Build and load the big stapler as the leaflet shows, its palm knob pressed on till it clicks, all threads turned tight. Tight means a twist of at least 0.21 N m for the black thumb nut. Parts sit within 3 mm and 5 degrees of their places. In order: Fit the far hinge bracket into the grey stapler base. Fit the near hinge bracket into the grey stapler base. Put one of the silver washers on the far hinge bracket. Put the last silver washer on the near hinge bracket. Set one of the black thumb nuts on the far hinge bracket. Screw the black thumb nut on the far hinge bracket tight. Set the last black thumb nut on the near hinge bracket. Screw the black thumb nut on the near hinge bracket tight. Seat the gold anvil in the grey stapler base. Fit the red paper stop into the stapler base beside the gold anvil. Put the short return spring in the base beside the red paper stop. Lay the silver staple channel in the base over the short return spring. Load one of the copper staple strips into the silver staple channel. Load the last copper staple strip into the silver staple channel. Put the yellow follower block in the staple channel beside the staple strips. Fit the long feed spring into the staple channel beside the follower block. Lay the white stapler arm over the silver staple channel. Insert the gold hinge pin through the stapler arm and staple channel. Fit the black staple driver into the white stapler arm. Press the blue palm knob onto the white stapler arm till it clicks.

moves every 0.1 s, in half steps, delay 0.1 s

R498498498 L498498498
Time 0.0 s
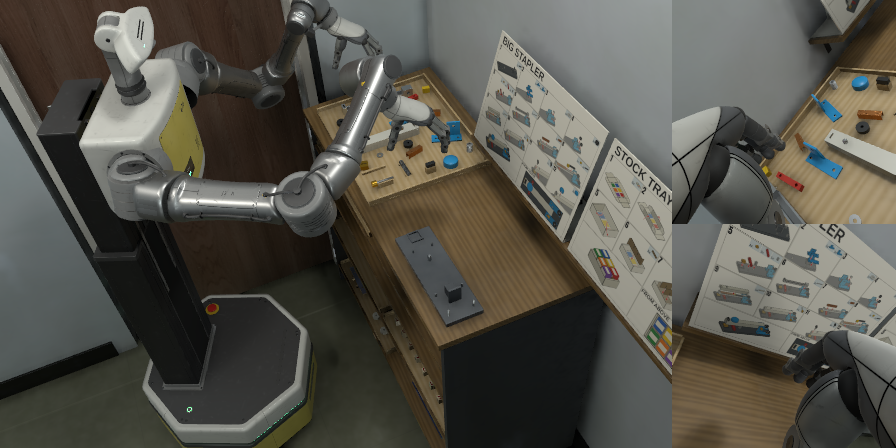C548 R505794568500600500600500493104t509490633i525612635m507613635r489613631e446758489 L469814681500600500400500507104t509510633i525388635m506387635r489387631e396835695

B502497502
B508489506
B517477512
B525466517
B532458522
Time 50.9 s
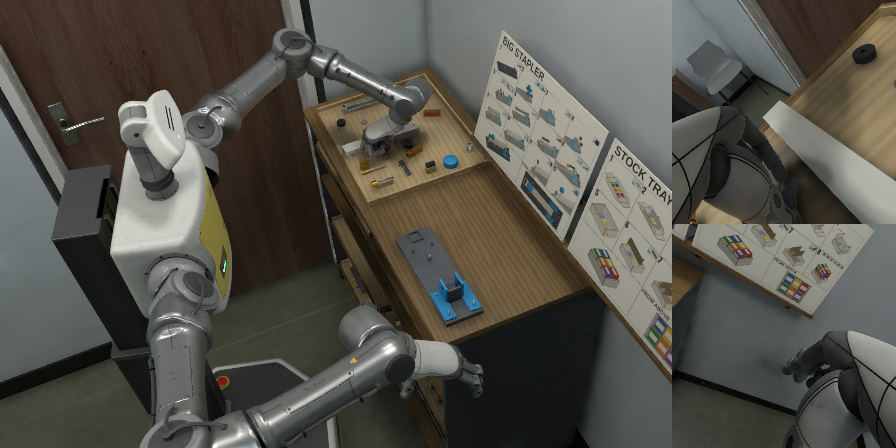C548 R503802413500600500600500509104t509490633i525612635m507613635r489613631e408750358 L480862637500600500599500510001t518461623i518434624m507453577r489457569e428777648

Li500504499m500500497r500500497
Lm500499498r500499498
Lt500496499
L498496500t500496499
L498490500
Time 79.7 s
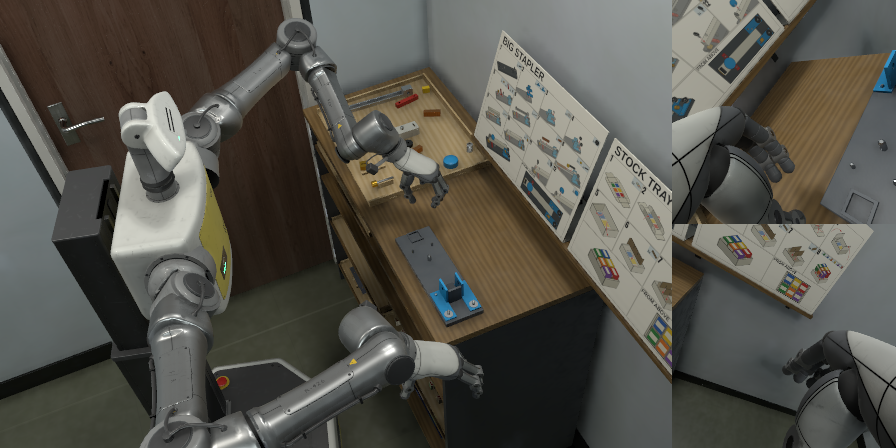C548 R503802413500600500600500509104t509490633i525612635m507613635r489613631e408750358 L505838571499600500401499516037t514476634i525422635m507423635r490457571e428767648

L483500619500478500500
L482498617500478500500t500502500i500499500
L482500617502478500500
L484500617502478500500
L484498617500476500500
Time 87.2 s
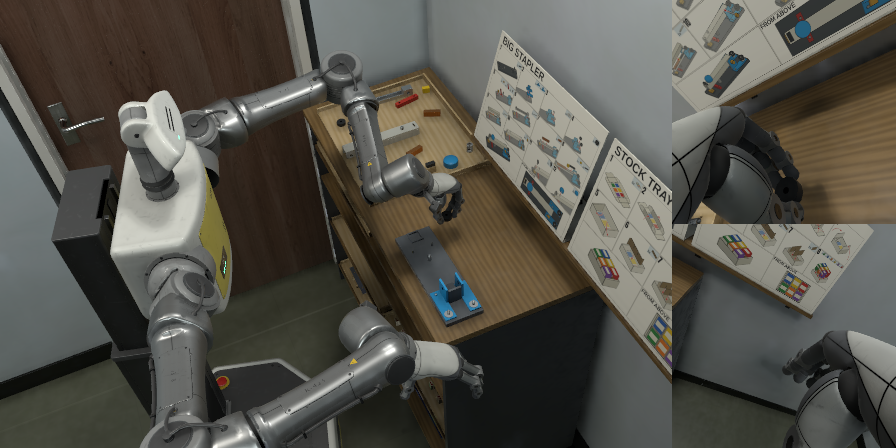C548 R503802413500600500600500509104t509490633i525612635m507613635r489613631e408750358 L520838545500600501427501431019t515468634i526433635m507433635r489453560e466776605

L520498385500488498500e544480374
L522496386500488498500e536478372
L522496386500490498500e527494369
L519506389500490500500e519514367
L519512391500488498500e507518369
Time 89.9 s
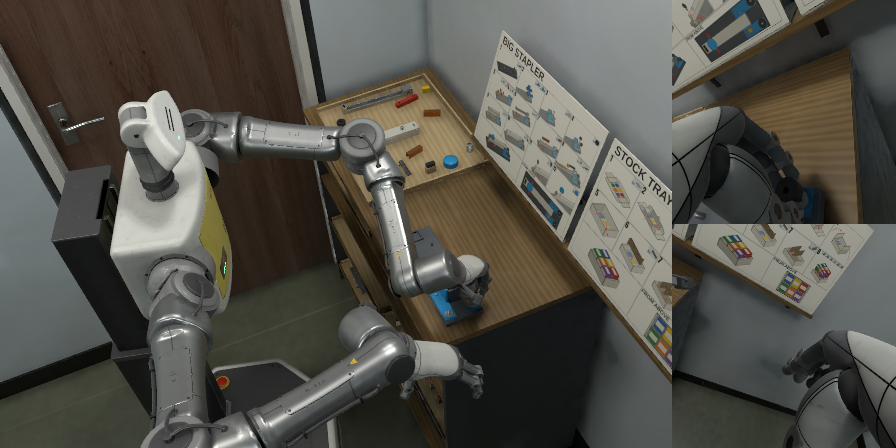C548 R503802413500600500600500509104t509490633i525612635m507613635r489613631e408750358 L529851497502600502440503420019t515468634i526433635m507433635r489453560e473779553

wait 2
L498500502
L497500505498500500500t504483495i497509497m499508497
L497502505
hold
L499502504
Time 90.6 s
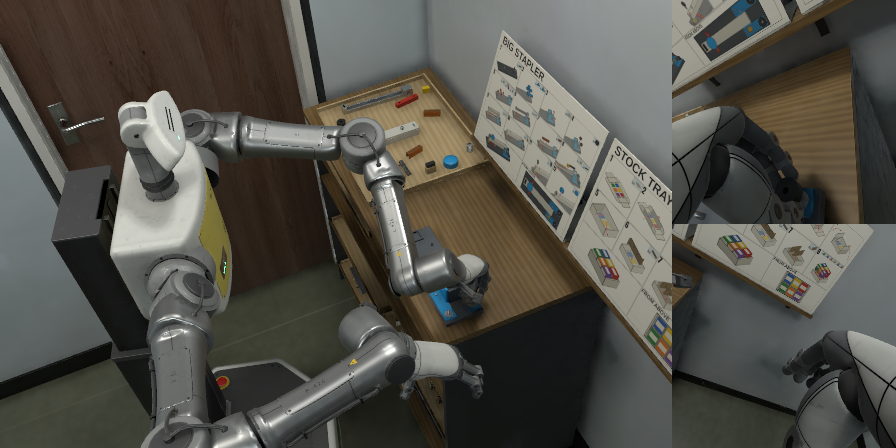C548 R503802413500600500600500509104t509490633i525612635m507613635r489613631e408750358 L529851498501600501440502420019t515468634i525433635m506433635r489453560e473780554

L499502504
L496504503
L496504501
L496506501
L498506502
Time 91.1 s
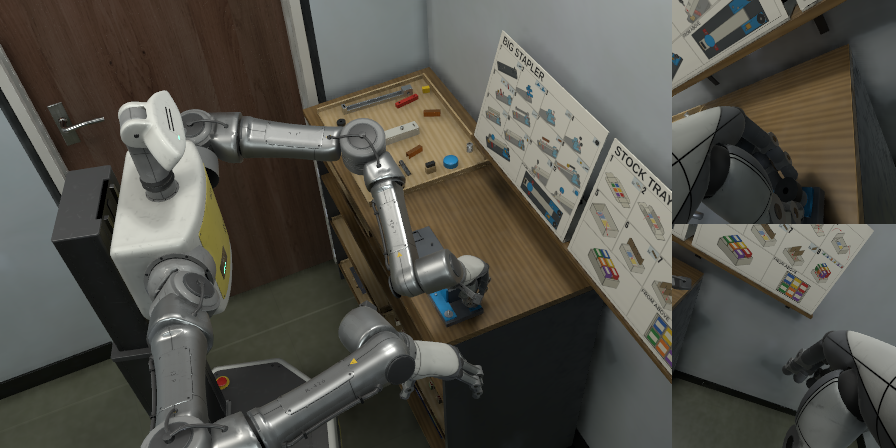C548 R503802413500600500600500509104t509490633i525612635m507613635r489613631e408750358 L529852498501600502440502420019t515468634i525433635m506433635r489453560e473781554

L498506502
L498506502
hold
hold
hold
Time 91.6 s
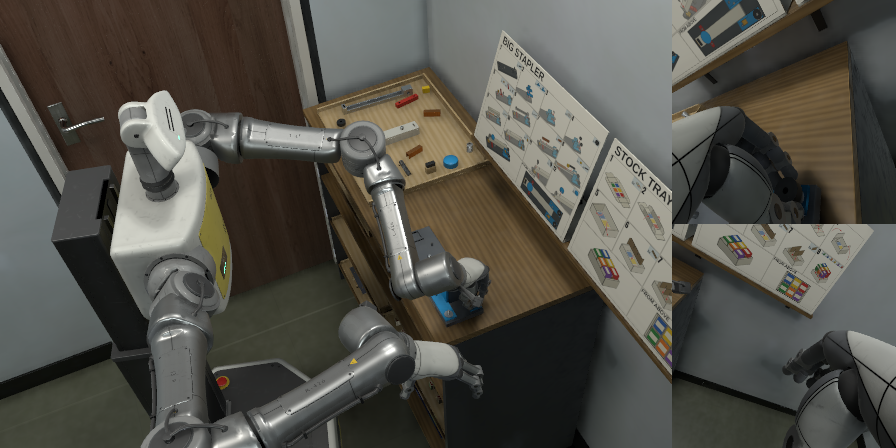C548 R503802413500600500600500509104t509490633i525612635m507613635r489613631e408750358 L529854498501600501440502420019t515468634i525433635m506433635r489453560e473781554

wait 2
L496498503500514498500
L496498503500528498500
L496498503500536500500
L496498503500536500500e505486526
L496498503500536500500
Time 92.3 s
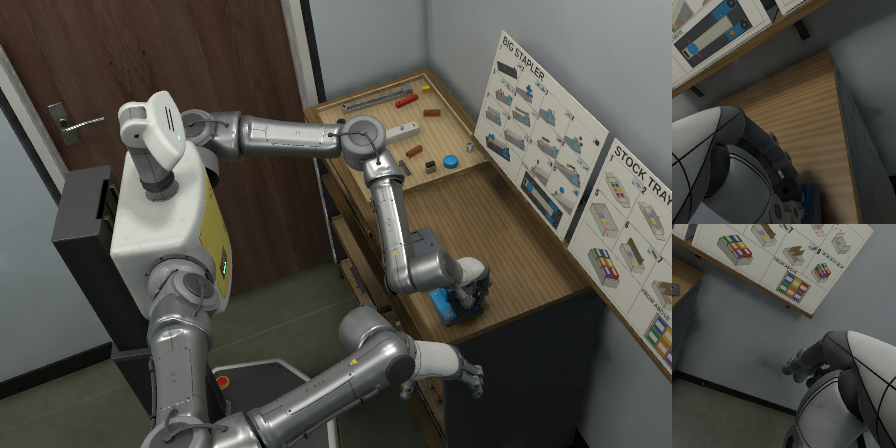C548 R503802413500600500600500509104t509490633i525612635m507613635r489613631e408750358 L529854498502600501426502432019t516468634i525432635m506433635r489453560e474779560

L496498503500534500500
L496498503500522500500
hold
L498498502498502500500
hold
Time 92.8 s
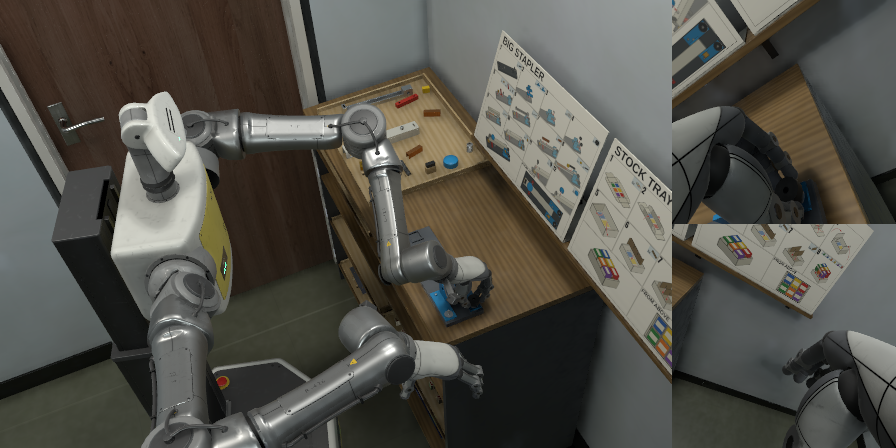C548 R503802413500600500600500509104t509490633i525612635m507613635r489613631e408750358 L529854498502600501415502448019t516468634i525432635m506433635r489453560e474778564

hold
Lt502487496i500507498m500505498
Lt501496499i500502499m500502499
Lt500501500i499500500m500499500
Li499499500
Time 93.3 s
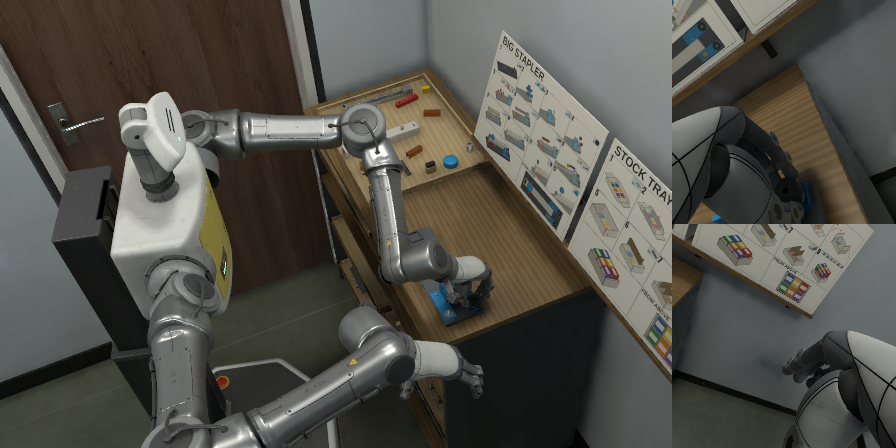C548 R503802413500600500600500509104t509490633i525612635m507613635r489613631e408750358 L529854498502600500415502448021t515469634i525431635m506432635r489453560e474778565

Lm500499500
Lt500501500i500499500m500499500
Lt500503500i500497500m500497500
Lt499506500i500493500m500493500r500501503
Lt499505500i501494500r500501506
Lt500502500
Lr500501506
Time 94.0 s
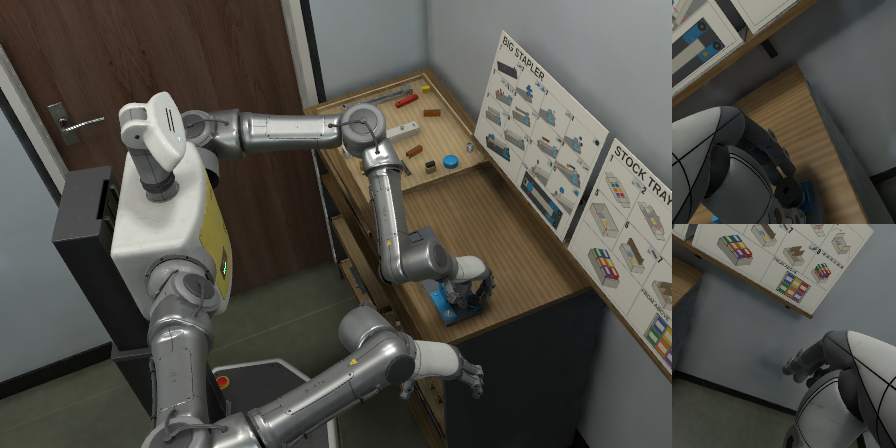C548 R503802413500600500600500509104t509490633i525612635m507613635r489613631e408750358 L529854498502600500415502448035t514475634i525424635m506425635r489454565e474778565

Lr501502505
L492498503
L469496508500502502500r500501502
L449492511499502504500
L473494499r500500501
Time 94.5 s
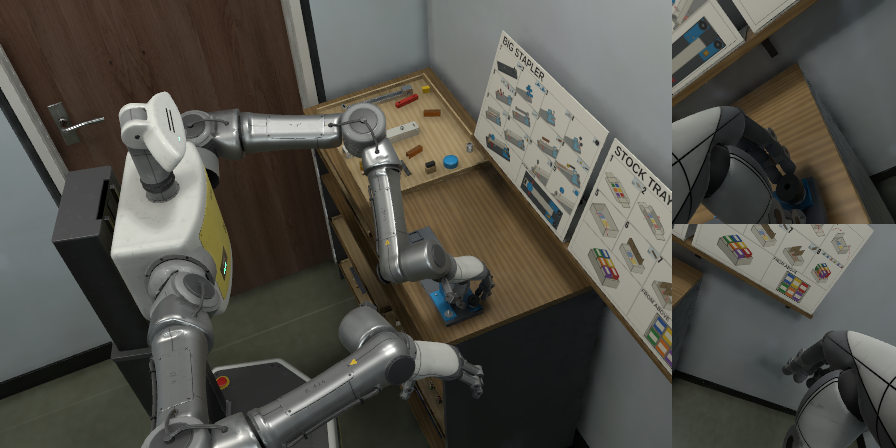C548 R503802413500600500600500509104t509490633i525612635m507613635r489613631e408750358 L525853499501600500414501449038t514475634i527417636m506424636r489457571e474777568

L511496480i499508499
L520498456i499510499e498504445
L517500450i499511499e498506441
L540500483i499508499m501504499e498506466
L561500526i500501500m501510498e499506496
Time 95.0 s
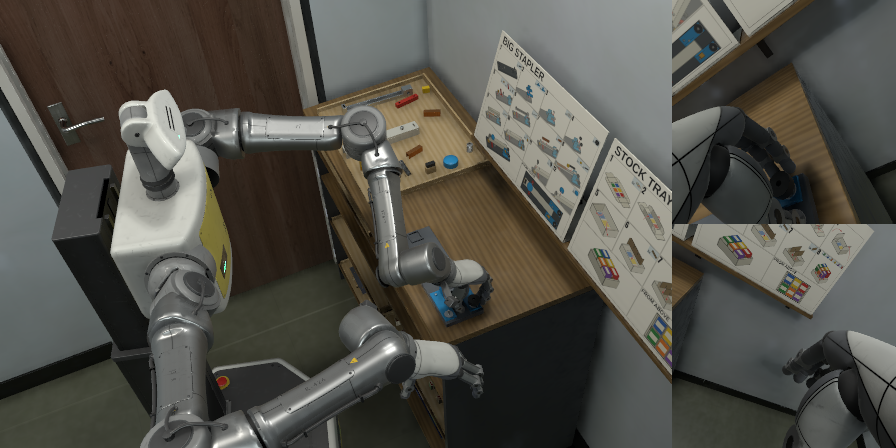C548 R503802413500600500600500509104t509490633i525612635m507613635r489613631e408750358 L528853492500600500414500449037t514475634i525426635m506417637r489456571e474778559

L535496549i500497500
L490498546m500501500
L472500550m500499500
L477498553t501494499
L457500520t501492499
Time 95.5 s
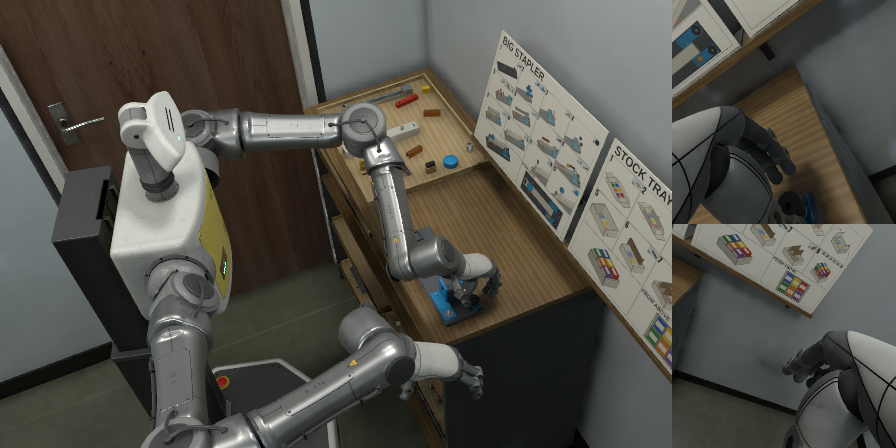C548 R502802412500600500600500509104t509490633i525612635m507613635r489613631e408750358 L531853502500600500414500449040t513481635i525424635m507424635r489456571e474777570

L435500475t501492499e500500490
L461500454t500499500e501500461
L507498458
L522498451
L518498452t500501500i501509499
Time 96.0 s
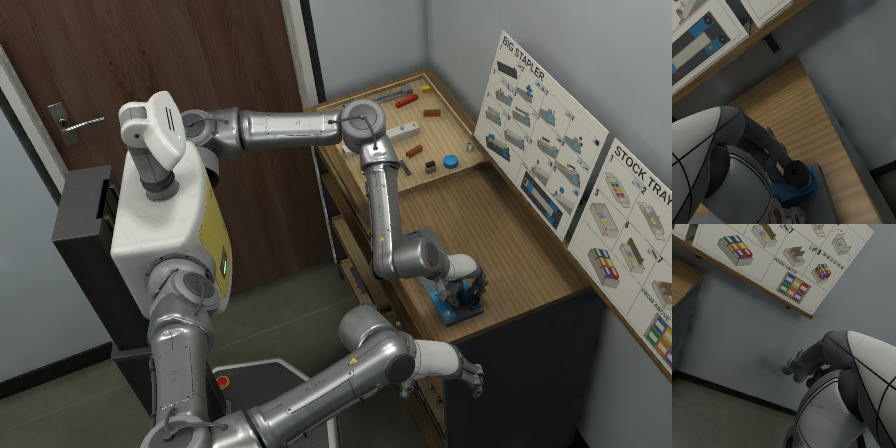C548 R503802413500600500600500509104t509490633i525612635m507613635r489613631e408750358 L527853496500600500414500448037t515474634i525420636m506420636r489456571e474778563

L540498483i500507499
L561498524i500501500m501510498
L535498547e501500526
L490498546i500498500m500501500e501488540
L472498550m500499500e499490551
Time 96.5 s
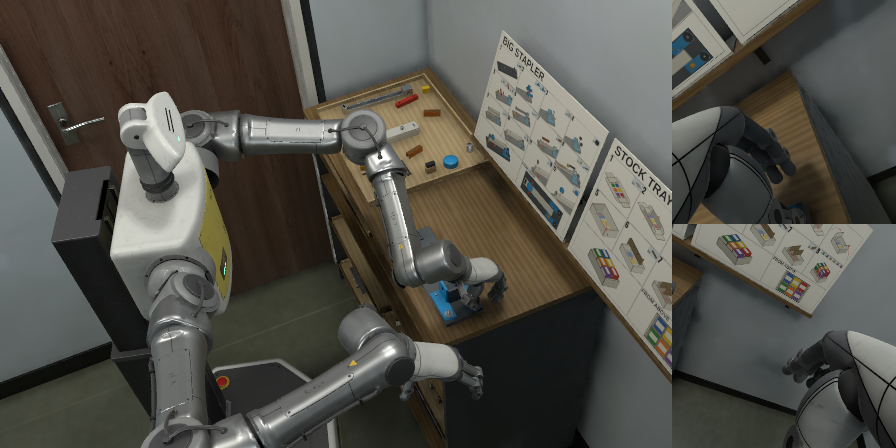C548 R503802412500600500600500509104t509490633i525612635m507613635r489613631e408750358 L534853496500600500414499449036t514477634i525425635m507425635r489456571e474777564

L477498555t501495500i500499500e500496547
L457500520t501492499e498500525
L435500475t501493499e500504490
L461500454t500499500e500506465
L506498456e500508453
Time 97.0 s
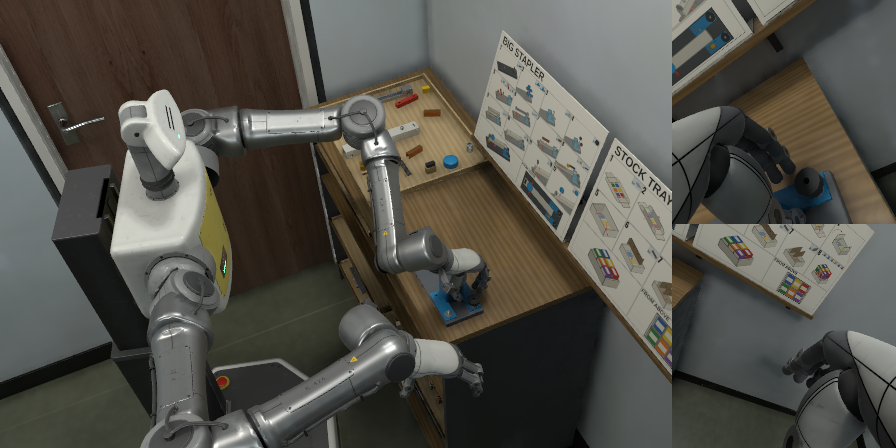C548 R503802413500600500600500509104t509490633i525612635m507613635r489613631e408750358 L524853501501600500414500449035t515473634i526421636m507424635r489456571e474777568

L520498452i500506499e498508445
L516500452i500508499e498510443
L540498483i500507499e498506466
L561498524i500502500m500509498
L535496547i500499500m500505499
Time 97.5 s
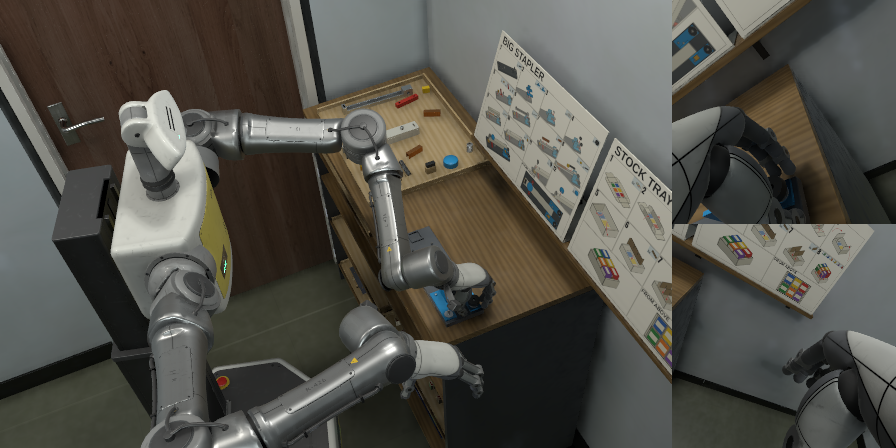C548 R503802413500600500600500509104t509490633i525612635m507613635r489613631e408750358 L532854493500600500414500449034t514474634i525426635m507422635r489456571e474778560

L490498545m500501500
L474498549t500499500
L477498555
L457500520t501492499m500499500e498494525
L435500475t501492499e501496486
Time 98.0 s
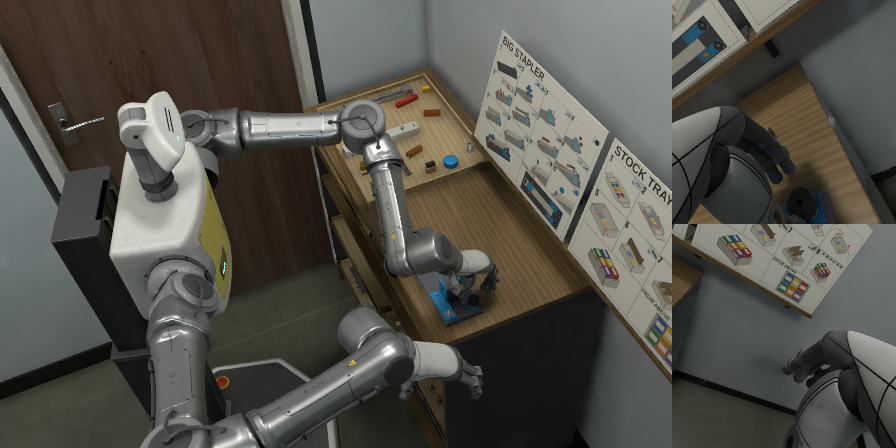C548 R502802413500600500600500509104t509490633i525612635m507613635r489613631e408750358 L531853504500600500414500449037t514477635i525424635m507425635r489456571e474777571

L461498454t500498499
L504498457t500501500
L520498452
L516498452i501508499
L540498483i500506500
